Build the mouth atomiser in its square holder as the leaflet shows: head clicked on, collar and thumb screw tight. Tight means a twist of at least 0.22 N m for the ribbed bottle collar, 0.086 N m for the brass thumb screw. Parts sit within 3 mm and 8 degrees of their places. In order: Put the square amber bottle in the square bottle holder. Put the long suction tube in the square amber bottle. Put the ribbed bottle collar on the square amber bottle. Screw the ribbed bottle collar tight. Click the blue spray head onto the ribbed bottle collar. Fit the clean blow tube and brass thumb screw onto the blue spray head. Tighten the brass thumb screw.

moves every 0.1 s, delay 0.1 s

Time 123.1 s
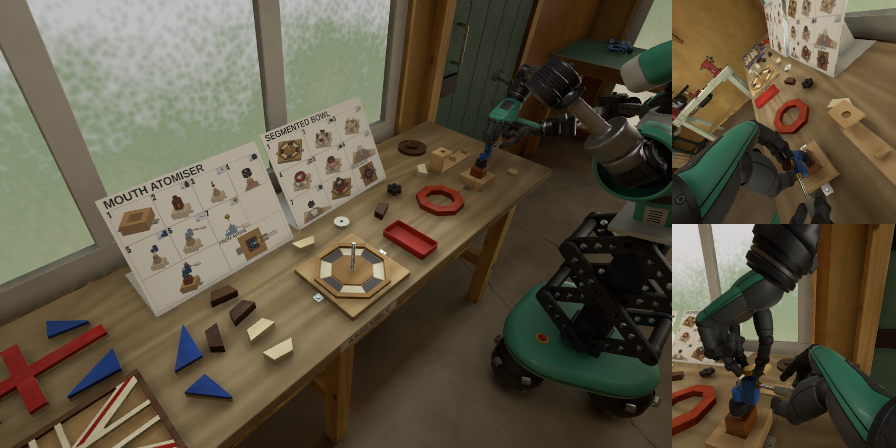C539 R643663569426563477443458571014t515526624i515568626m506544574r490540566l478540560e761649613 L632656559500600499576501565016t515469625i524438626m506438626r490460566l479461560e633586497

L501500500500519500500t500498499i500502499m500502499
L500500499500533500500t500492497i499503498m500503497r500500499l500500499
L500500499500547500500t501486495i499505497m499505496r500500497l501500497e488496466
L501499499501554500500t501483495i499507498m499507497
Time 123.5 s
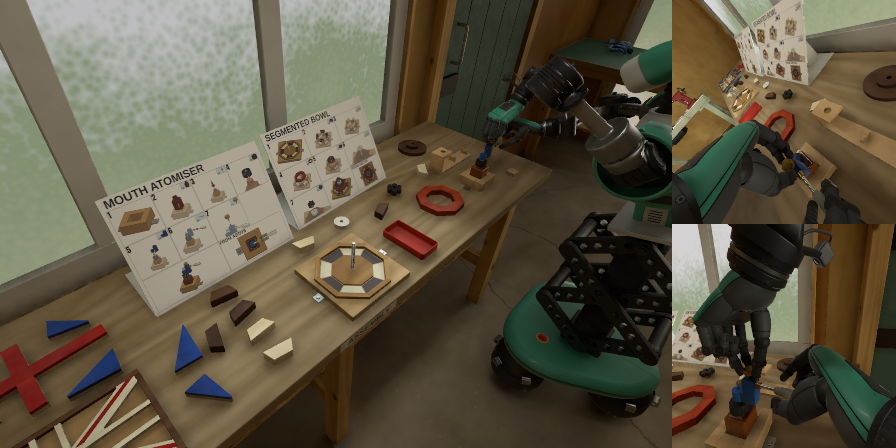C539 R643663570426563477443458571014t515526624i515568626m506544574r490540566l478540560e761649613 L632657559500600499594501533013t515468625i524440625m507440625r490460565l478461559e632584492

L501499499501555500500t501485495r500500497e483505451
L500499499501556500500r500500497l501500497
L500499499500556500500m500508497e483521446
L500499499500555500500t500487496r500500497
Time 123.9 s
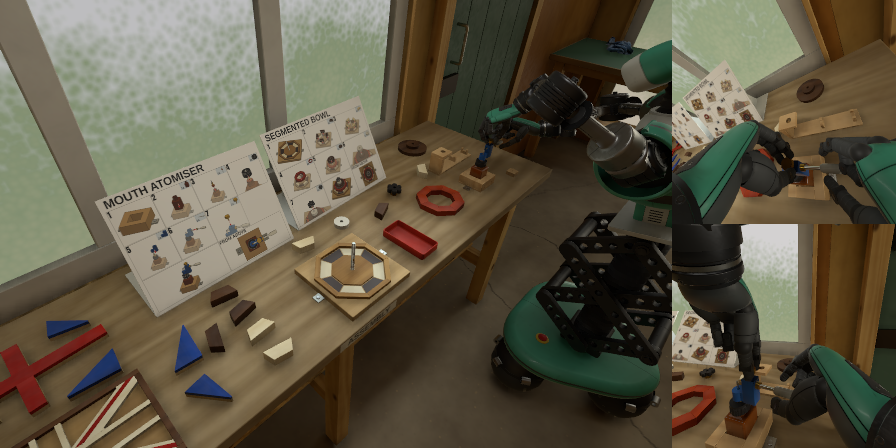C539 R643662569426563477443458570014t515526624i515568626m506544574r490540566l478540560e762649613 L632657559500600499589500455011t516466624i524440626m506440626r490460562l479461556e625587473

L500499499501555500500r500500497l500500498e489530454
L500499499501552499500
L499499499501549499500
L499499500501547499500r500499498l500499498
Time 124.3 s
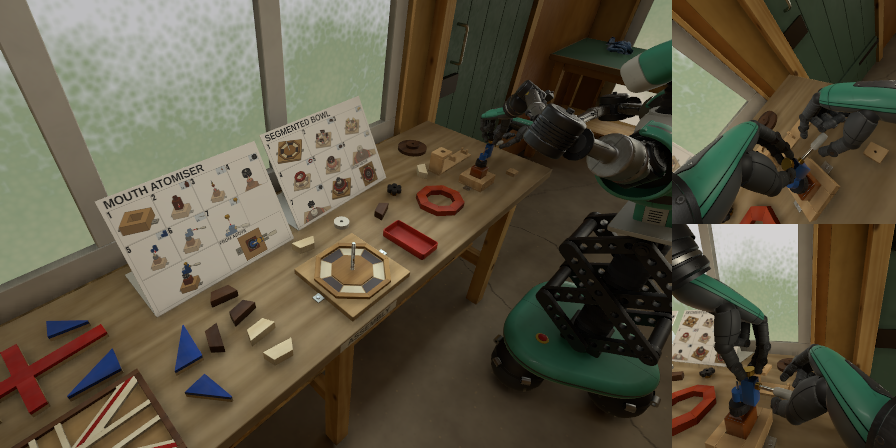C539 R643662569426563477443458570014t515526624i515568626m506544574r490540566l478540560e761649613 L633657558499600498533499406011t516467624i524441626m506440626r491460559l479461553e620598455

L498499501501546499500
L498499501500547499500e490529507
L498499500500550499500m500507497r499499499l500499499
L499500500500554499500
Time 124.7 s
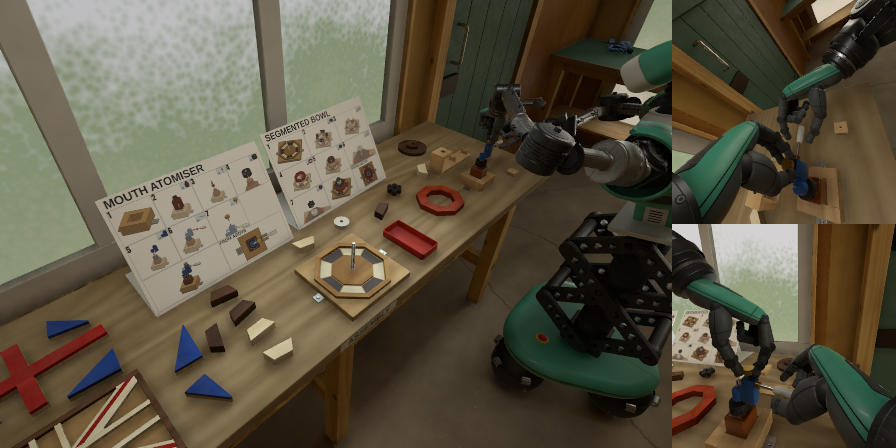C539 R643663569426563477443458571014t515526624i515568626m506544574r490540566l478540560e761649613 L632657559499600499467498406011t516467624i524441626m506440626r491459557l479460551e617608453

L500499501500556499500
L500500501500556498500t499486496r500498499l500499500
L500499501499556499500
L500499501499556499500e505502554
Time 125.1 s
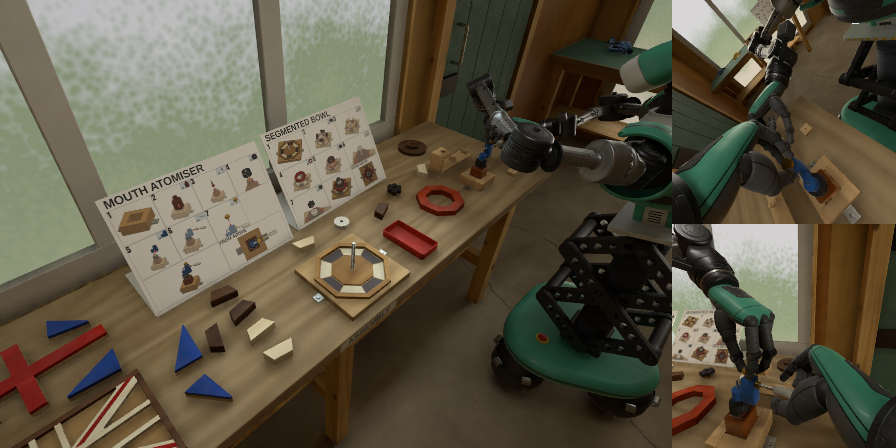C539 R643662569426563477443458571014t515526624i515568626m506544574r490540566l478540560e761649613 L631657559499600500409499457011t516467624i524441626m506440626r490458556l478458551e615614467

L501500501499556499500e510495553
L502499501499550500500
L501499500499530500500i498507497
hold
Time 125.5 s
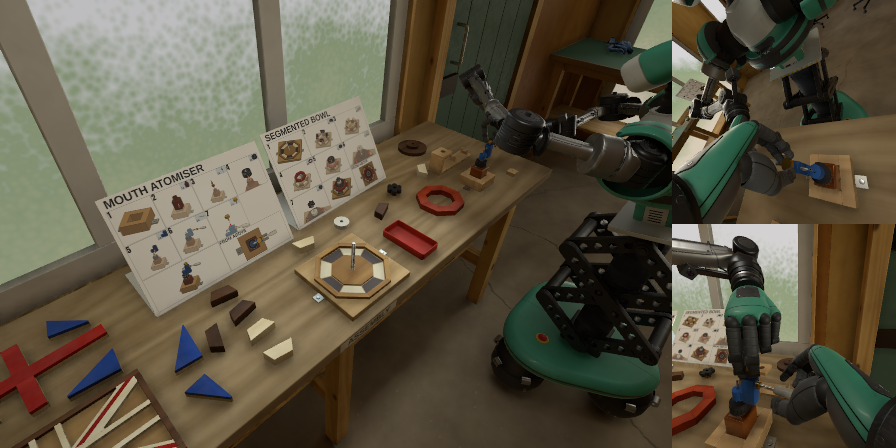C539 R643663569426563477443458571014t515526624i515568626m506544574r490540566l478540560e761649613 L632657559500600500404499529011t515467625i524441626m506440626r490457556l478458551e617614487

L500499499t500487496
Lt500491497i499505499m500505498
hold
Li499504499
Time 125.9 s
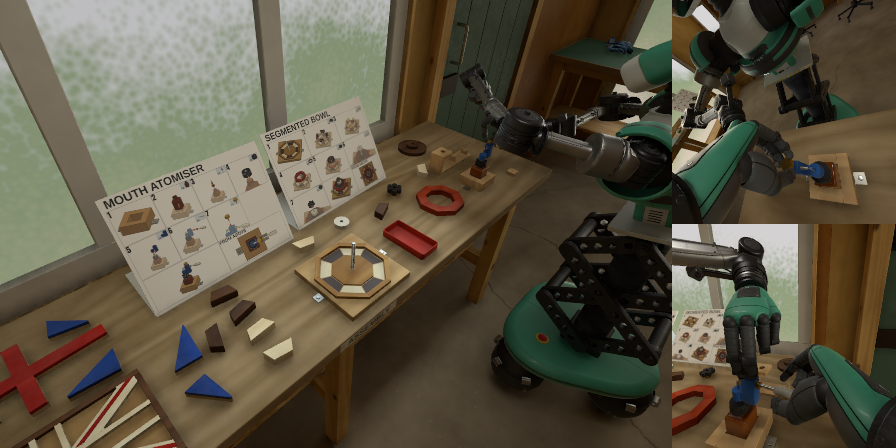C539 R643662569426563477443458570014t515526624i515568626m506544574r490540566l478540560e761649613 L631657559500600500405500532012t515467625i524441625m506440626r490457556l478458551e618614489

L500499500500499500500t500496499i499502499m500502499
L500499500500497500500t500499500i500500499m500499500
L501499500500492500500t500501500i500499500
L501499500500486500500t500501500i500498500m500498500
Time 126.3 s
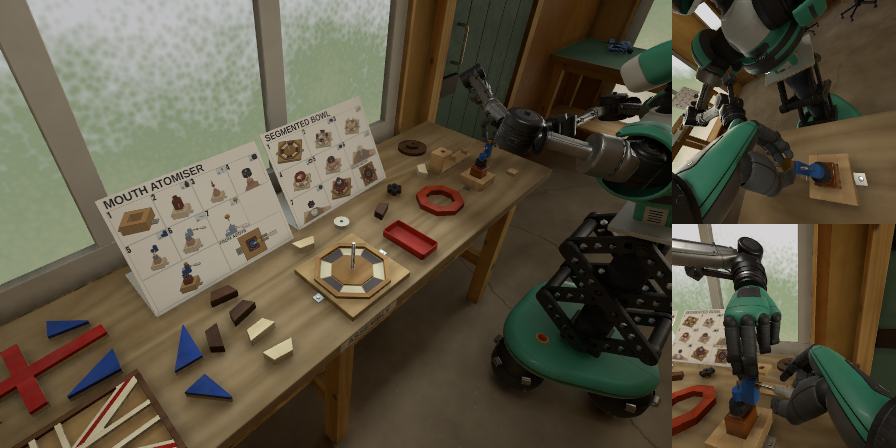C539 R643663569426563477443458571014t515526624i515568626m506544574r490540566l478540560e761649613 L631657559500600499404500529014t515468625i524440625m506439626r490457556l478458551e618614489

L500499499500474500500t500502500i500498500m500498500e494497477
L500500499500460500500t500504500i500496500m500496500
L500500499500450500500t500506500i500494500m500494500r500502504l501502502
L500499499500448500500t500504500r500501504l500501503e496496450
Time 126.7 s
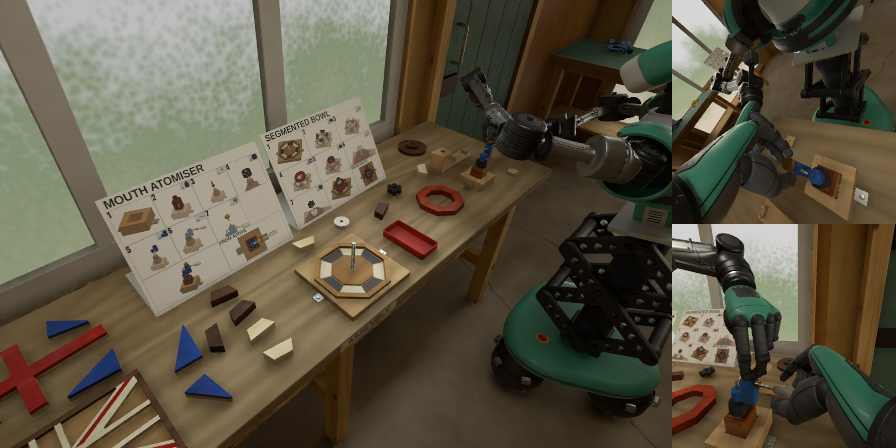C539 R643663569426563477443458571014t515526624i515568626m506544574r490540566l478540560e761649613 L632657559499600499401499485020t515471625i524436625m506436626r490457556l478458551e616614480

L500498499501448500500r500502507l501502506
L501499499501447500500l500501505
L501500499501447500500m501500499r500500504l500501502e504495460
L501500499501448500500r500500502l500500502
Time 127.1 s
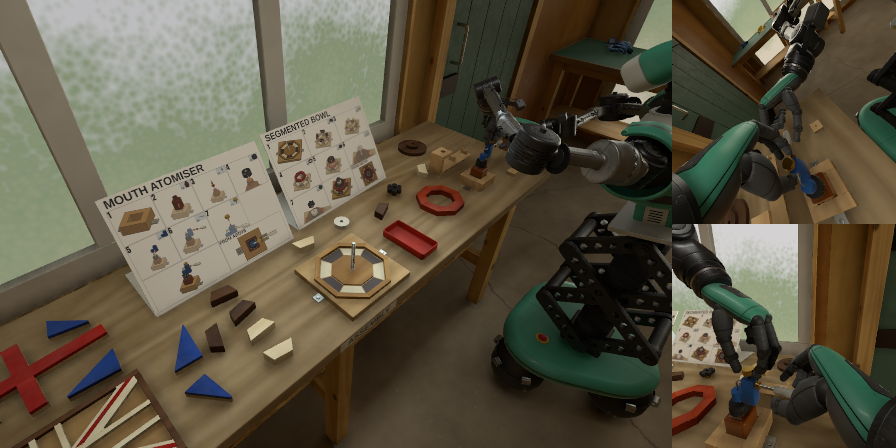C539 R643662569426563477443458570014t515526624i515568626m506544574r490540566l478540560e761649613 L632657559499600498438498421027t515474625i524432625m506432626r490459563l479461557e615612461

L502499500501449500500r500500502e507486476
L502499500501451500500
L501499501501452500500r500500502l500500501
L501499501500451500500
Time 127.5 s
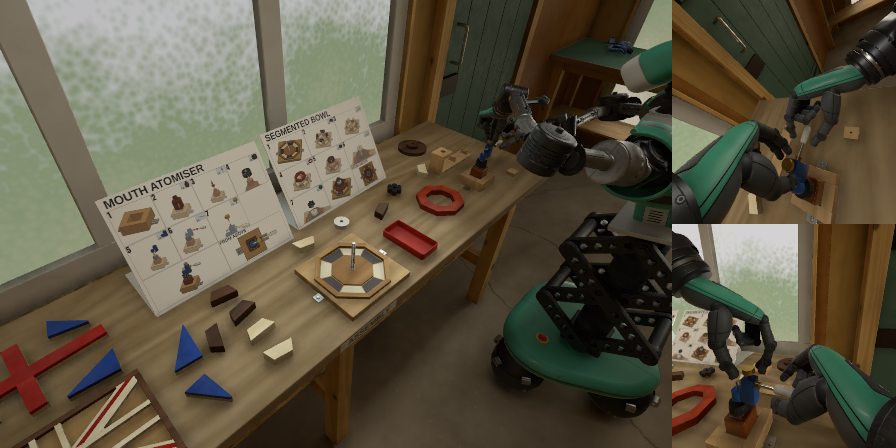C539 R643663569426563477443458571014t515526624i515568626m506544574r490540566l478540560e761649613 L632657559500600499505499400027t515474625i524432625m507432625r490459565l478460558e618607452

L501499501500450501500l500500501e503478522
L500499500500449501500
L500499501500448501500e507473541
L500500501499447501500
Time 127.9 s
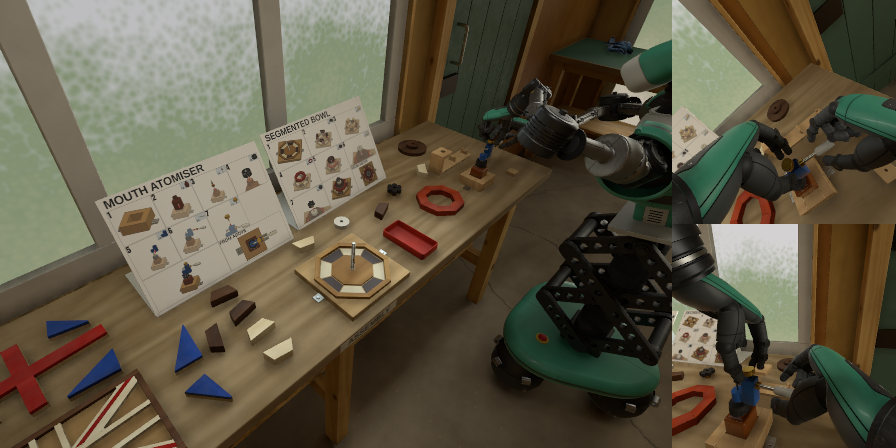C539 R643662569426563477443458570014t515526624i515568626m506544574r490540566l478540560e761649613 L632657559501600500570499428027t515474625i524432625m507432625r490459566l478461559e619600459

L500500501499447501500
L500500501499447501500e514484552
L500499500499448501500
L500499500498448501500e519490547
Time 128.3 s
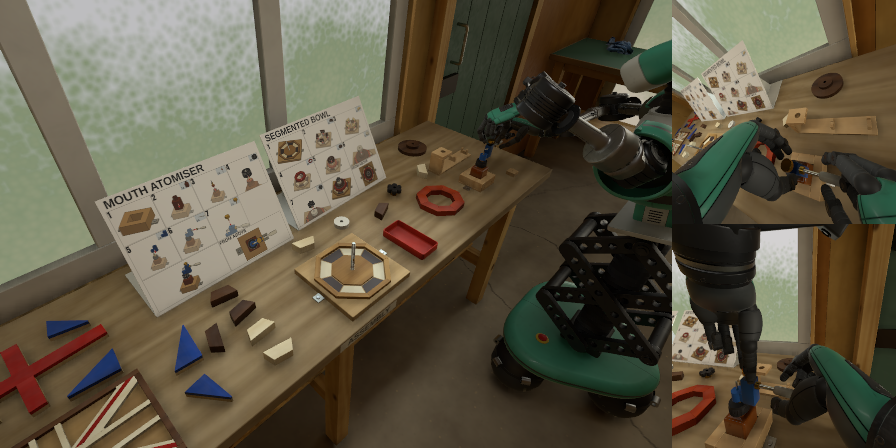C539 R643662569426563477443458571014t515526624i515568626m506544574r490540566l478540560e761649613 L632656559500600500600500496027t515474625i524432625m507432625r490459566l478461559e623592478

L501500500498448500500e524486542
L500500501499447500500e527484537
L500499501499457500500e522488527
L500499500499477500500
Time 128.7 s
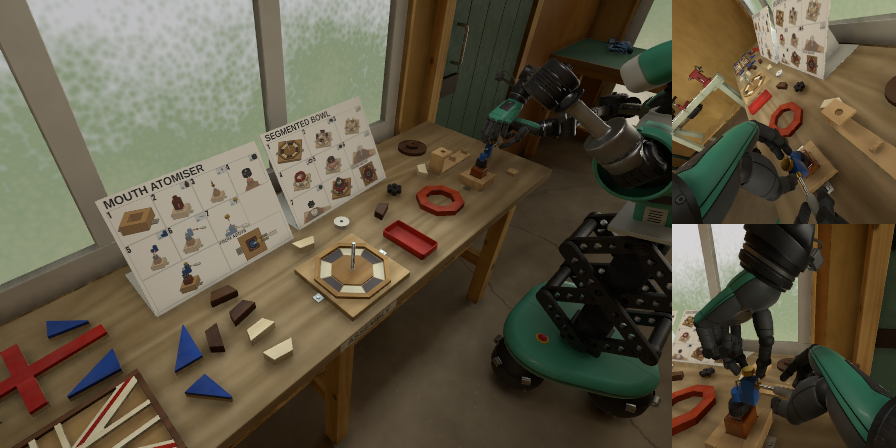C539 R643663569426563477443458571014t515526624i515568626m506544574r490540566l478540560e761649613 L632656559500600500576500565027t515474625i524432625m507432625r490459566l478461559e632586495

hold
L500500499
hold
L501499500500501500500t500494500i500505500m500504500
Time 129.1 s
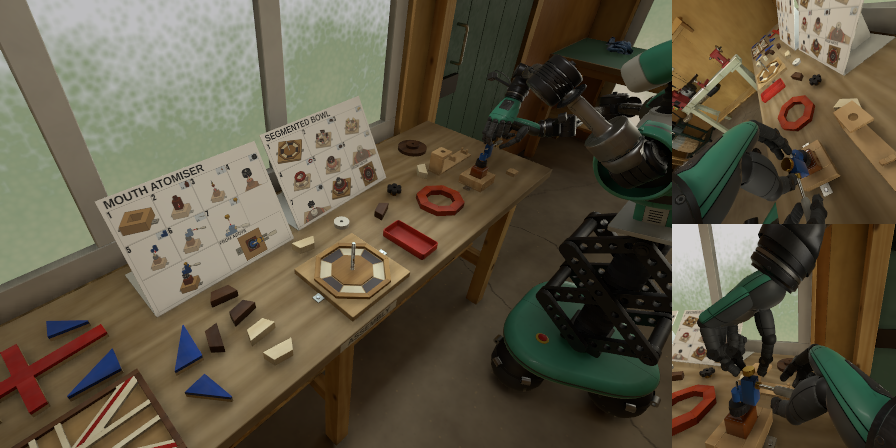C539 R643663569426563477443458570014t515526624i515568626m506544574r490540566l478540560e761649613 L632656559500600499568501573027t515474625i524432625m507432625r490459566l478461559e634585499

L501499499500503500500
L500500498500505500500t500494500i500505500m500505500
L500500499500506500500t500494500i500505500m500505500
L500499500500509500500t500495500i500505500m500505500
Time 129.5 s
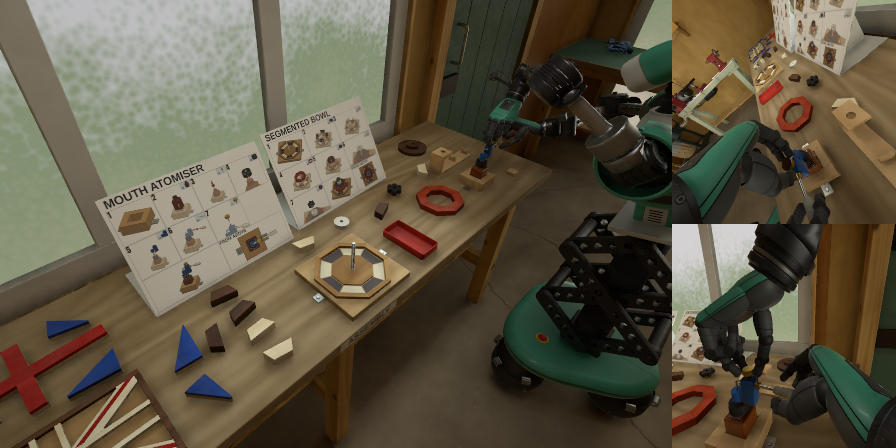C539 R643662569426563477443458571014t515526624i515568626m506544574r490540566l478540560e761649613 L632656559500600499572501570017t515469625i524437625m507436625r490459566l478461559e634585498

L500499500500514500500t500500499i499506500m500505500
L500500499501524500500t501494498i499502499m499502499
L501500499501539500500t501488496i499504498m499503498r500500497l501500498e493493474
L501500499500551500500t501481494i499505497m499504497
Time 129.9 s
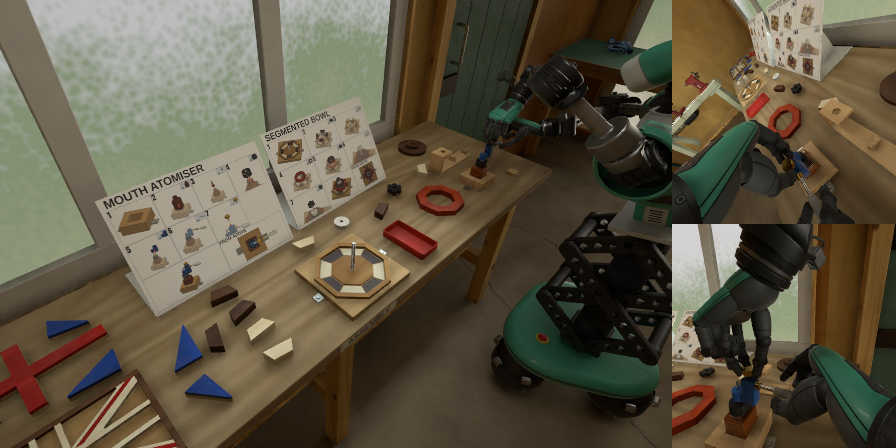C539 R643663569426563477443458571014t515526624i515568626m506544574r490540566l478540560e761649613 L632656559500600500588500548014t515469625i524440626m506439625r490459566l478461559e633584494

L501499499500555500500t501483495r500500497l501499497
L500499499500556500500t501486496i498507498m500506498r500500497e483507450
L500499499501556500500r500500497l500500498e479521447
L500499499501556500500t500487496r500500497l500500498
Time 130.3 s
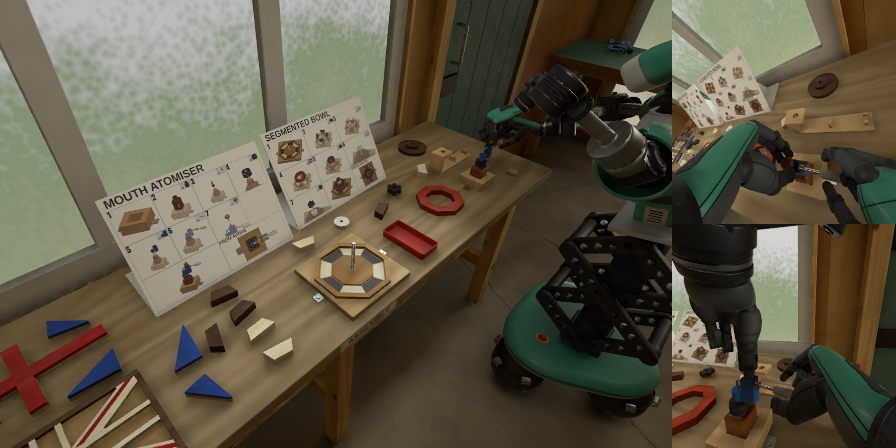C539 R643663569426563477443458571014t515526624i515568626m506544574r490540566l478540560e761649613 L632657559500600498596500471012t515465624i524439625m506438625r490459562l479460556e627585477

L500500499501555500500
L499500499501554500500m500507497r500500497l500499498
L499499499501552500500
L499499499501549499500
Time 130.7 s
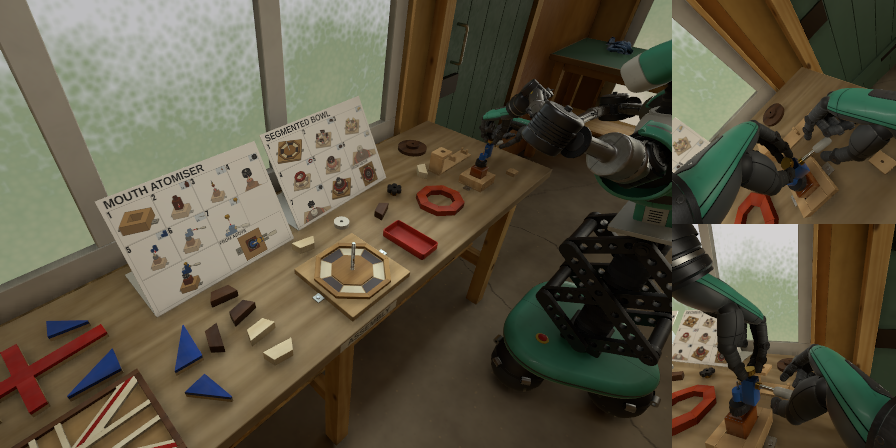C539 R643662569426563477443458570014t515526624i515568626m506544574r490540566l478540560e761649613 L633657558499600499547499412012t515466624i523439626m506438625r490459559l479459554e620597457

L499499500500547499500r500499498l500499498e497516489
L498499500500546499500e495517499
L498499501500548499500e490527510
L499500500500551499500r499499499l500500499
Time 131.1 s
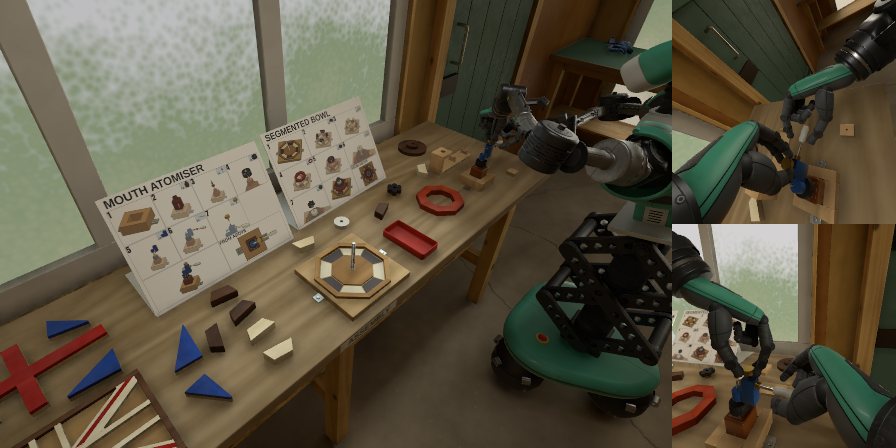C539 R643662569426563477443458571014t515526624i515568626m506544574r490540566l478540560e761649613 L632657558499600498480498402012t515466624i523439626m506438625r490459557l478458552e618606452

L499500500500554498500
L500499501500555498500
L500499501500556499500e497506547
L501500501500556499500
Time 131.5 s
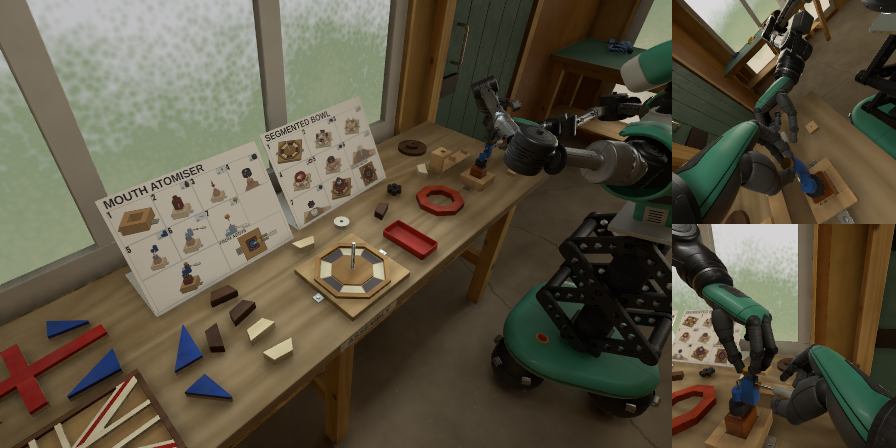C539 R643663569426564477443458571014t515526624i515568626m506544574r490540566l478540560e761649613 L632657558499600499418499443012t515466624i523439626m506438625r490458556l478458551e615614463

L501499501499556499500e506499554
L501499501499556500500e511493554
L501499500499543500500t499487495r500499499
L502500500498521500500
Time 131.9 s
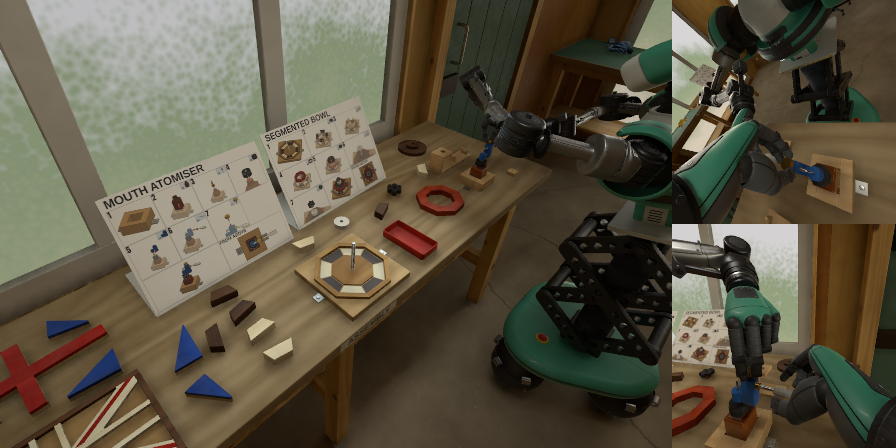C539 R643662569426563477443458570014t515526624i515568626m506544574r490540566l478540560e761648613 L631657559499600501402499519012t515466624i523439626m506438625r490458556l478458551e616613483

hold
hold
L500499499500500500500
hold
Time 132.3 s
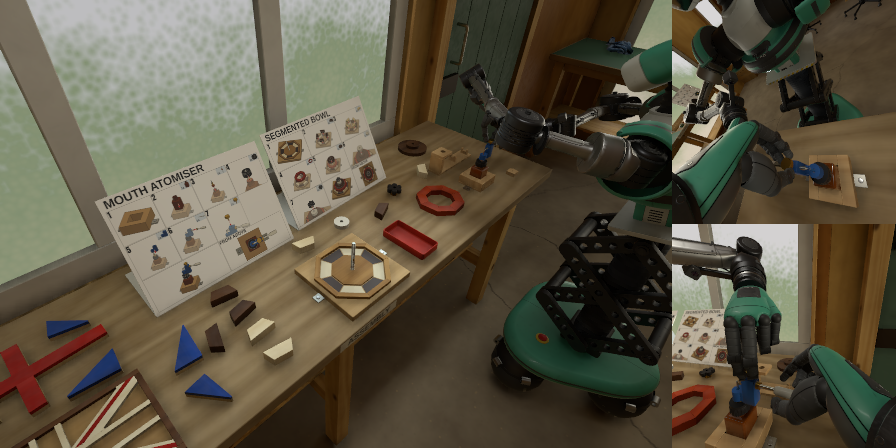C539 R643663569426563477443458570014t515526624i515568626m506544574r490540566l478540560e762648613 L632657559500600499404500528012t514466624i523440625m506438625r490457556l478458551e618613488

L500499500500499500500t500493498i500504499m500504499
L500499500500497500500t500499500i500501500m500501500
L500499500500494500500t500501500i500499500m500499500
L501499500500489500500t500501500i499498500m500498500
L501499500500478500500t500502500i499497500m500498500e495498481
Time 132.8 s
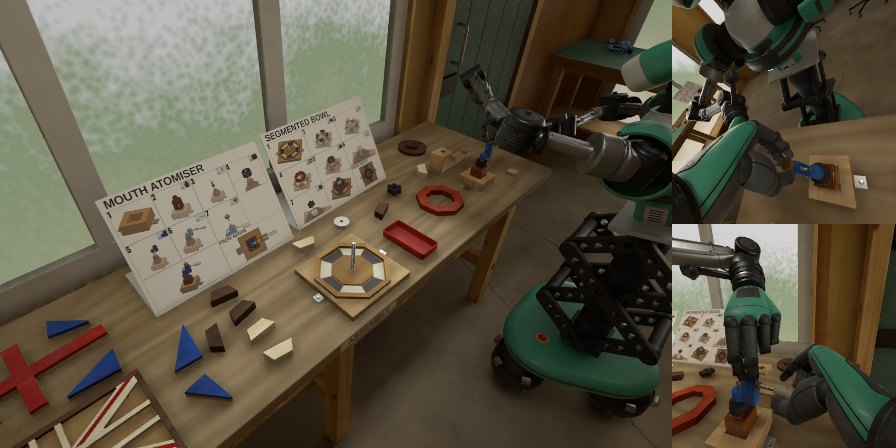C539 R643663569426563477443458571014t515526624i515568626m506544574r490540566l478540560e762648613 L632657559500600499403500524014t514467624i524439626m506438626r490457556l478458551e618614487

L501499499500463500500t500502500i500497500m500497500
L500500498500452500500t501506500i500494500m500495500r500501502l500501501e493497455
L500499498501448500500i500496500m500497500r500502506l500501503
L501499498501448500500i500497500r500501505
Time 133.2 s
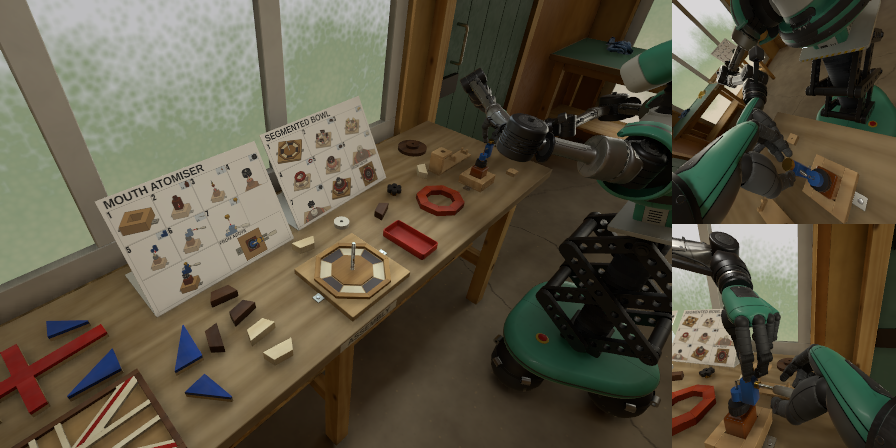C539 R643663570426563477443458571014t515526624i515568626m506544574r490540566l478540560e761649613 L632657559499600498403499477021t514470624i523435626m506434625r490457556l478458551e615613475

L501500499501448500500r500501503l501502506e502495455
L501500500501448499500r500502504l501501503
L501499500501448499500l500500503
L501499500501450500500l500500502e507488478
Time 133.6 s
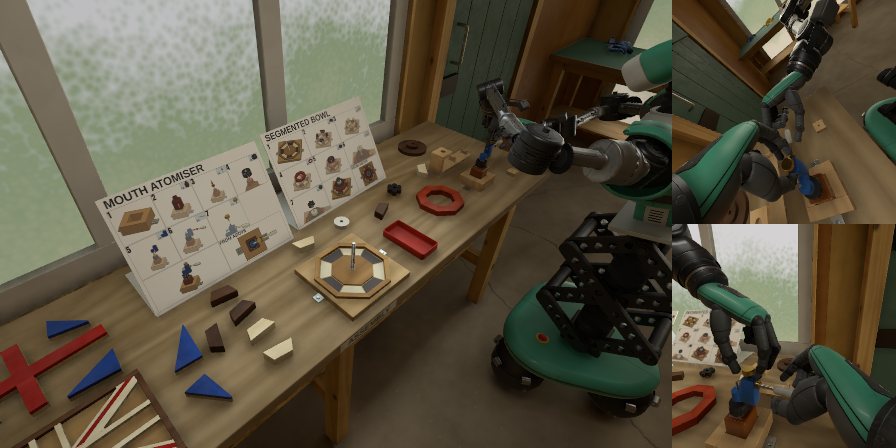C539 R643662569426563477443458570014t515526624i515568626m506544574r490540566l478540560e762648613 L632657558499600499444498417027t514474624i523432626m506432625r490460562l478461557e616611457

L501499500500451500500r500500502
L502500500500452500500
L501499501500451501500r500499501l501500501
L501499500500450501500r500499501l501500501
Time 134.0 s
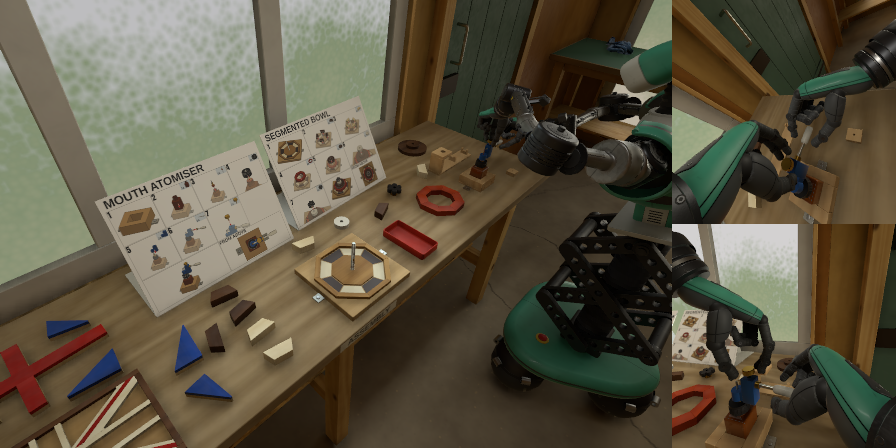C539 R643663569426563477443458571014t515526624i515568626m506544574r490540566l478540560e761649613 L632657558501600499512498401027t514474624i523432626m506432625r490461565l478461558e618606451

L500499501500449501500e505474532
L500500501500448501500
L500499501499447501500e510473548
L500500501499447501500
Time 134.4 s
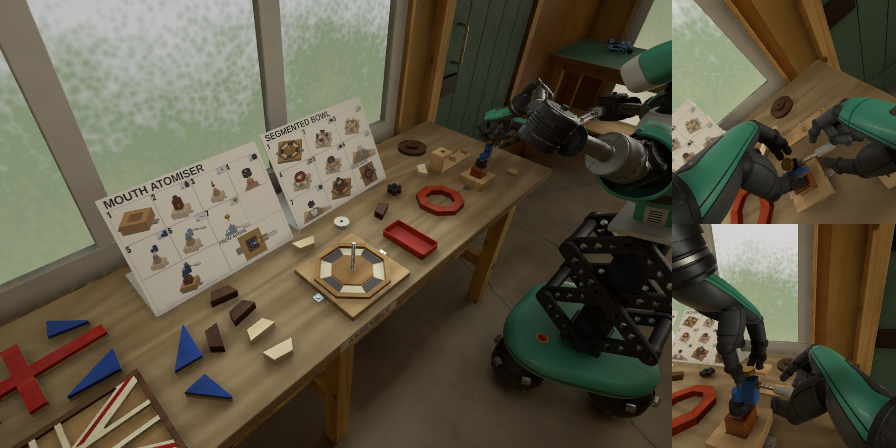C539 R643662569426563477443458570014t515526624i515568626m506544574r490540566l478540560e761649613 L632657559501600500575499434027t514474624i523432626m506432625r490460566l479461559e620597462

L500500501499447501500e515482553
L500500500499447501500
L500499500498448501500e517493548
L500500500498448500500e521490542
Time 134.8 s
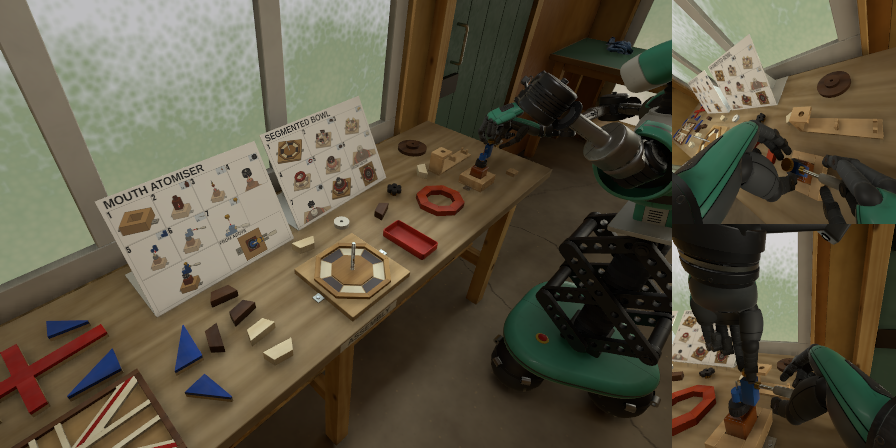C539 R643662569426563477443458570014t515526624i515568626m506544574r490540566l478540560e761649613 L632656559500600501600500503027t514474624i523432626m506432625r490460566l479461559e625590482

L500500501498447500500e527484538
L500499500499451500500e523490531
L501498500499469500500
L500500500500488500500
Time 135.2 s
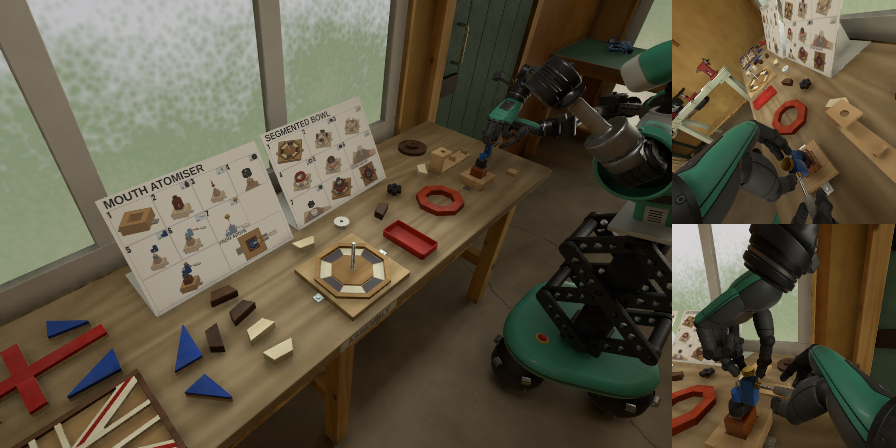C539 R643662569426563477443458571014t515526624i515568626m506544574r490540566l478540560e761649613 L632656559500600500572501570027t514474624i523432626m506432625r490460566l479461559e634585498

hold
hold
hold
hold
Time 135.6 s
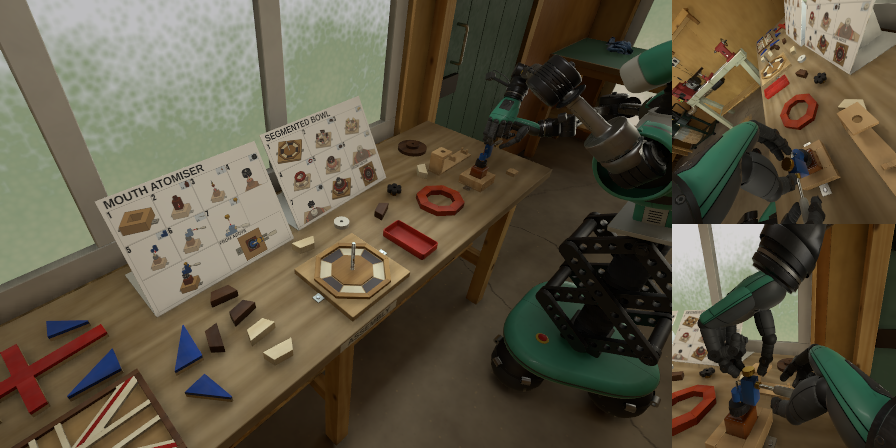C539 R643662569426563477443458570014t515526624i515568626m506544574r490540566l478540560e761649613 L632656559499600500564501577027t514474624i523432626m506432625r490460566l479461559e634586499

L500500499499502500500t501495500i500506500m501505500
L500500499500504500500
L500500499500506500500i500506500m500505500
L500499500500507500500t500496500i500506500m500506500
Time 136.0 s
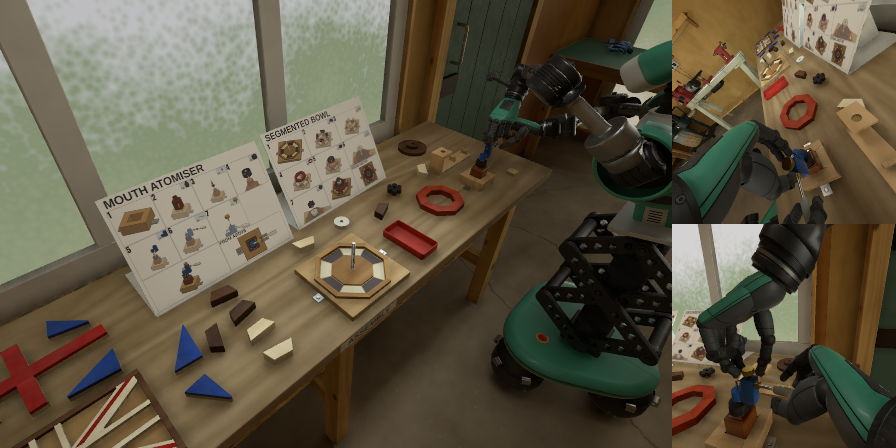C539 R643663569426563477443458571014t515526624i515568626m506544574r490540566l478540560e761649613 L632657559500600499566501575020t515471624i523436626m507436626r490460566l479461559e634586499

L500499500500512500500t500496500i500506500m500506500
L500500500500519500500t500501500i500502500m500506500
L500500499500534500500t500496499i500503499m500501499e494493479
L501500499500548500500t501489497i499505498m500503498r500500498l500500498
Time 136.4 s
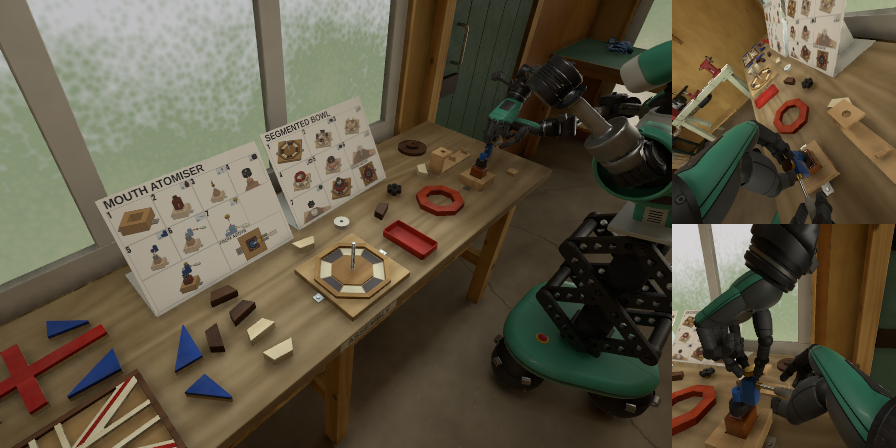C539 R643663569426563477443458571014t515526624i515568626m506544574r490540566l478540560e761649613 L632656559500600499578501563014t515470625i524441626m507441626r490460566l479461559e633585496

L501499499501555500500t501483495i499507497m500504497r500500497
L501500499501556500500m499506497l501500497e483504453
L500499499500556500500t500484495i499508497m499507497r500500497
L501499499500557500500t500485496r500500497l501499498
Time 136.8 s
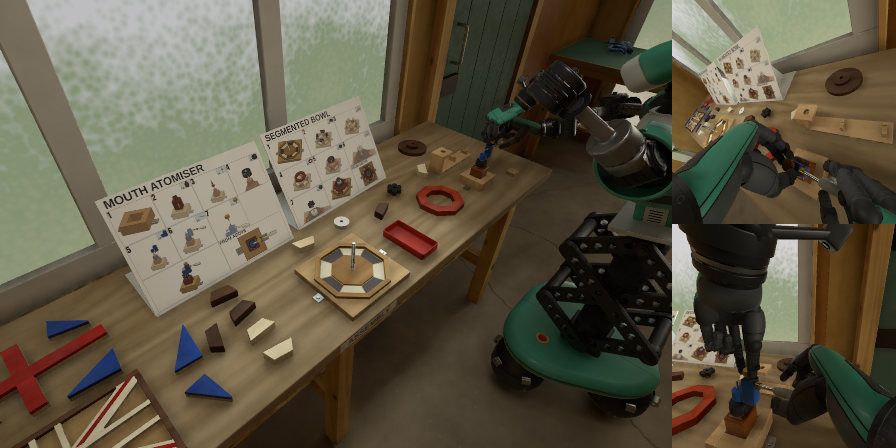C539 R643663569426563477443458570014t515526624i515568626m506544574r490540566l478540560e761649613 L632657559500600499600500494012t516468624i524441626m506441625r490460563l479461557e628584481

L500499499501557500500l500500498
L500499499501556500500m500508497r500500497l500500498
L499500499501554500500
L499500499501551499500r500499497l500499498
